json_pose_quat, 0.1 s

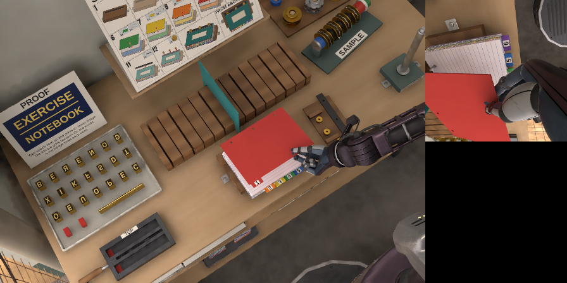R 443 -126 147, 85 49 -20, -24 3 -97, 0, tips 12 36 104, 20 44 105, 5 44 104, -9 36 47, -18 35 42. Base. Camera 140 264 1413, 34 -18 -92, -64 -76 -9
{"arm": {"position": [0.443, -0.126, 0.147], "rotation": [0.569, -0.642, 0.434, -0.275], "gripper": 0.000, "thumb": [0.012, 0.036, 0.104], "index": [0.020, 0.044, 0.105], "middle": [0.005, 0.044, 0.104], "ring": [-0.009, 0.036, 0.047], "little": [-0.018, 0.035, 0.042]}, "base": [0.000, 0.000, 0.000]}

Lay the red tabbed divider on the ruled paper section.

{"arm": {"position": [0.438, -0.128, 0.120], "rotation": [0.568, -0.653, 0.416, -0.280], "thumb": [0.019, 0.071, 0.082], "index": [0.015, 0.025, 0.096], "middle": [0.004, 0.027, 0.093], "ring": [-0.009, 0.036, 0.046]}}
